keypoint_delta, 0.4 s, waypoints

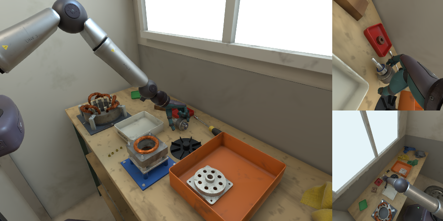R 38 505 719, 28 91 -29, 70 2 71, 77, tips 15 1 124, 24 92 125, 6 93 125, -10 40 66, -22 39 59. Base. Camera 1360, -3 51 86, 100 5 0

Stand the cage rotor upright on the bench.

R473521533558454455551450449t500499500m500500500r500500500l501500500 B500500500
